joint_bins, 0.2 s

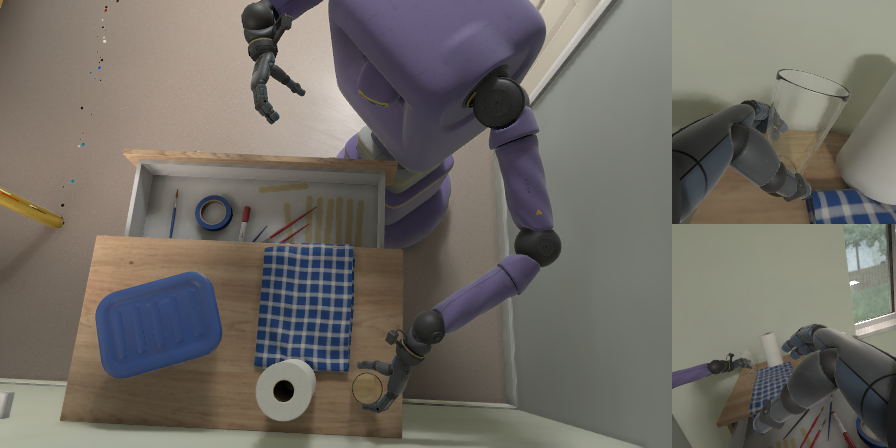R joints 47 27 -26 128 -114 62 -119, 425 -30 260, -14 88 -46, 91 30 28, 83, tips 17 -11 104, 26 92 107, 7 92 107. L joints 57 69 -61 77 -146 29 -62, 635 556 58, 72 -36 -60, -45 -89 0, 70, tips 17 2 106, 26 -83 107, 7 -83 107. Torso joints 373. Camera 653 462 1143, -17 -22 -96, -81 59 0

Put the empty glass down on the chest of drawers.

128 128 128 128 128 128 128 255 128 128 128 128 128 128 128 128 128 128 131 128 131 129 128 128 255 128 134 127 128 123 128 128 123 128 128
